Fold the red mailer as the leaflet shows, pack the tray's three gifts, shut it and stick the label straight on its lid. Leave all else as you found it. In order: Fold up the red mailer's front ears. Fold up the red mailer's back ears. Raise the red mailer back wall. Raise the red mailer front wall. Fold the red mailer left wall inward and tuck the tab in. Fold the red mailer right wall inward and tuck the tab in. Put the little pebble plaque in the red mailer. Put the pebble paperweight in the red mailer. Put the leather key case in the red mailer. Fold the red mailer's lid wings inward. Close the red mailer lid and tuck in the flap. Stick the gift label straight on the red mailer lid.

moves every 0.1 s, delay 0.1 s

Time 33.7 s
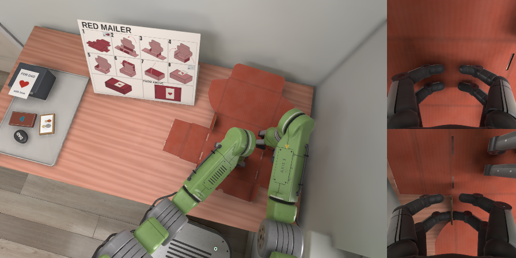C573 R574731305500600501405500532025t518480631i518521631m482508630r482493630e558678229 L538747298501600501406500534023t519520630i518480630m482480631r482520630e484687242

R493505481 Lt499504504
R493508481 Li500494504
R494510482
R495512483
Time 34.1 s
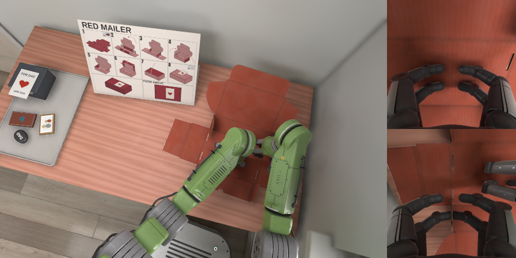C573 R571733297500600501405500532025t518480631i518521631m482508630r482493630e556683222 L538747298500600501406500533024t518520630i518480630m482480631r482520631e484687242

R495514485
R495516487
R496516488 Lt500504503
R498512492 Li500493503r500503502
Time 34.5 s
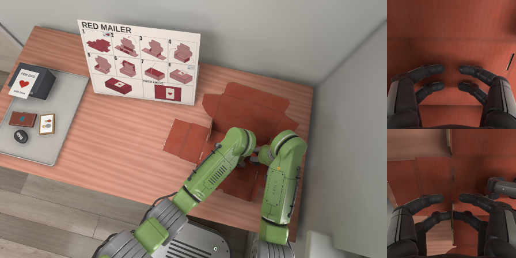C573 R569737291500600501405500532025t518480631i518521631m482507630r482493630e554687216 L538747298500600501406500533024t518520631i518480631m482479631r482520631e485687242

hold
hold
Lt500504503
L497507498
R500503499 L496497497
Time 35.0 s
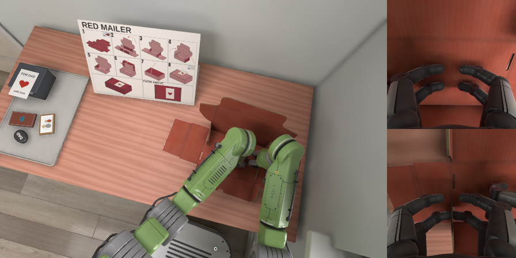C573 R569740289500600501405500532025t518480631i518521631m482507630r482493630e554688214 L538747298501600501406500533025t518520631i518479630m482479631r482521631e485687242

R500504499 L493487497
L482482500500499500500i500497502m500501500r500501500
L468485502t500498498i500504498m500502498r500498498
L459490503t500497497i500506497m500503498
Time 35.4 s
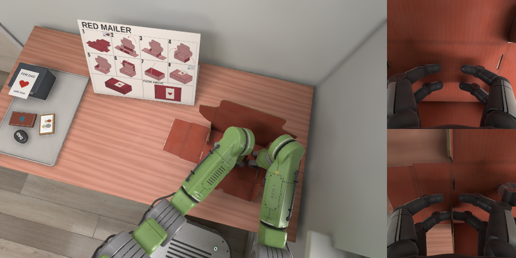C573 R569740289500600501405500532025t518480631i518521631m482508630r482493630e554689214 L534742297500600500406500533034t518524633i518474633m482477632r482523632e482688241

L457492503
L459494500501500500500t500498499
L464496494504500499500
L475498483509500498500
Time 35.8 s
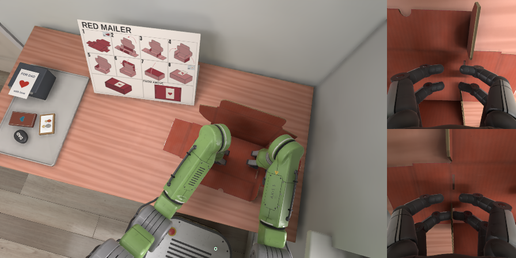C573 R569740289500600501405500532025t518480631i518521631m482508630r482493630e554689214 L517739298501600501406501533026t518521631i518479631m482479630r482521631e472692236

L485500474513500496500
L489502469515500495500
L490502469514500495500
L492501473512500496500
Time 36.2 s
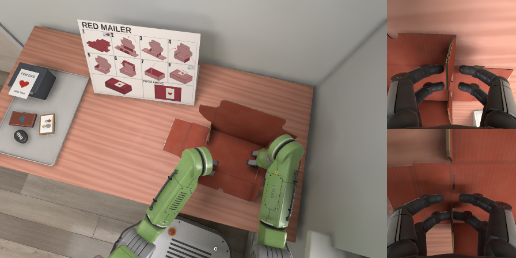C573 R569740289500600501405500532025t518480631i518521631m482508630r482493630e554689214 L509739289507598519406500533025t518520631i518479631m482479630r482521631e460698218

L494501480510500497500
L497501489506500498500
hold
hold
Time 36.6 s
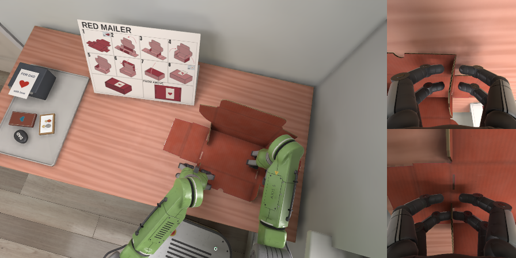C573 R569740289500600501405500532025t518480631i518521631m482508630r482493630e554688214 L506739281511594533406500533025t518520631i518479631m482479630r482521631e449699205

hold
hold
L499500499506500498500t500498500i500503500m500503500r500497500
L498500500512500495500t500496500i500505500m500505500r500495500
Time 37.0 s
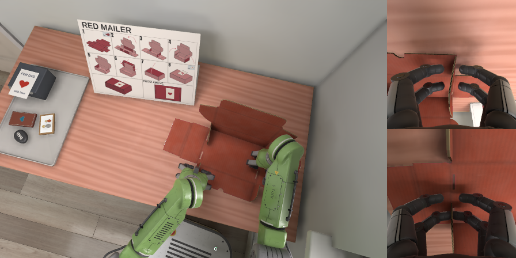C573 R569740289500600501405500532025t518480631i518521631m482508630r482493630e554688214 L506739281511594533406500533025t518520631i518479631m482479630r482521631e449699205

L498500499514500494500i500505500r500495500
L498499499515500495500t500497500i500505500m500505500r500495500
L499499500515500495500t500497500i500505500m500505500r500495500
L499500500515500494500t500497500i500505500m500505500r500495500
